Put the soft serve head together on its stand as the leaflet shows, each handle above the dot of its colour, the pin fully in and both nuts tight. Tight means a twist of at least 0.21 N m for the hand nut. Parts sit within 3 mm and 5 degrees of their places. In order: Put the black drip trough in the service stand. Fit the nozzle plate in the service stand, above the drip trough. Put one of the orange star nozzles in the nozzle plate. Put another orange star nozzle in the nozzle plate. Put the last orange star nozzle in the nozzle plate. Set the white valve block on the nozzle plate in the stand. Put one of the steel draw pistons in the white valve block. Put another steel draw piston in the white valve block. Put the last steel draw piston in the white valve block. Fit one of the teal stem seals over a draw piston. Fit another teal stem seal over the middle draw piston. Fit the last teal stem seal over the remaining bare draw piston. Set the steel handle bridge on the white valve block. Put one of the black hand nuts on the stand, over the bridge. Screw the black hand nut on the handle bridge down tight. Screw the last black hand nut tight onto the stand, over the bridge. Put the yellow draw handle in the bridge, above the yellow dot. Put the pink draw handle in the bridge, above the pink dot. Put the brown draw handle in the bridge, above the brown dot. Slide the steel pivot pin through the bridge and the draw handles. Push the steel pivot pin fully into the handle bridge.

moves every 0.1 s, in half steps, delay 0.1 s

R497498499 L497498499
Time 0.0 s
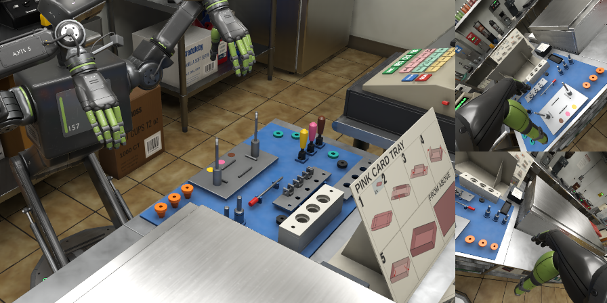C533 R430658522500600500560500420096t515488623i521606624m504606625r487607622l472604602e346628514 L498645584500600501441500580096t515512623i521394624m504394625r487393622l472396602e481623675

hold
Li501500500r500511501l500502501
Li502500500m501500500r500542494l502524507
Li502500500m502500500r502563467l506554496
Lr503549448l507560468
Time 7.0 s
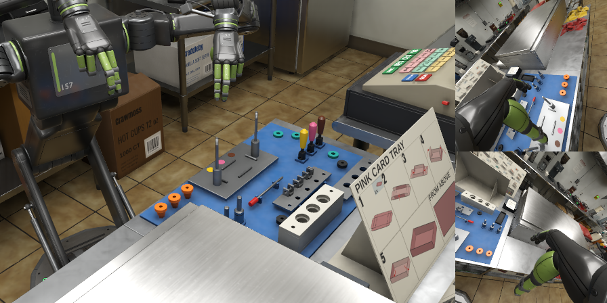C533 R430625522500600500560500420096t515488623i524605624m506606625r490540566l478539559e346594514 L492654569492600498489502599096t515512623i523394624m506394625r490460566l479461560e511640659

L479498488501508491500e502486480
L485496492502506493500
hold
L496498499
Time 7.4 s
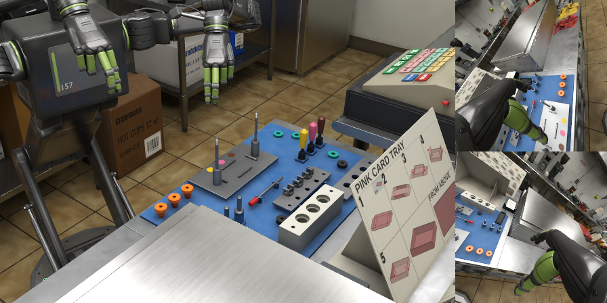C533 R431625522500600500560500420096t515488623i524605624m506606625r490540566l478539559e346594514 L488654566499600500497500600096t515512623i523394624m506394625r490460566l479461560e512637654

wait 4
L496496501
hold
hold
hold
B501504503
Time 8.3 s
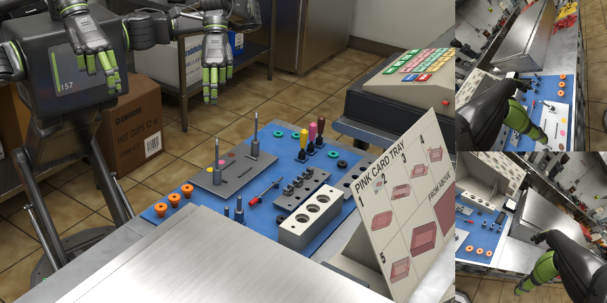C533 R430625522500600500560500420096t515488623i524605624m506606625r490540566l478539559e346594514 L488654566500600500497500600096t515512623i523394624m506394625r490460566l479461560e512637654

B504513510
L501498502 B508525519
B510537528
L511502507498500501500 B512546535
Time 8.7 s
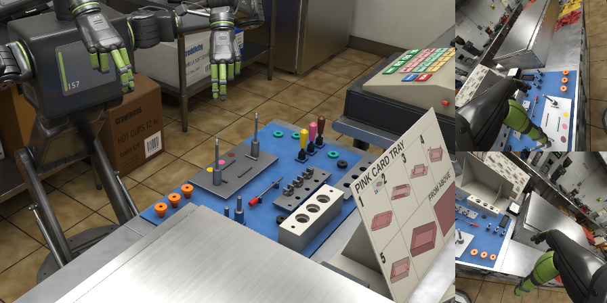C533 R440625526501600500564499423096t515488623i524605624m506606625r490540566l478539559e354594515 L495653572500600501493499600096t515512623i523394624m506394625r490460566l479461560e516637659

B514552539
L499498504 B515555541
B515554541
B514551539
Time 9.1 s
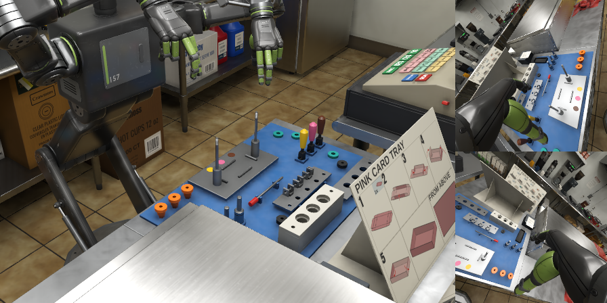C533 R474625544500600500572500431096t515488623i524605624m506606625r490540566l478539559e387594521 L524654596500600500481500598096t515512623i523394624m506394625r490460566l479461560e531637683

B512546535
B510538529
B508528521
B505516512
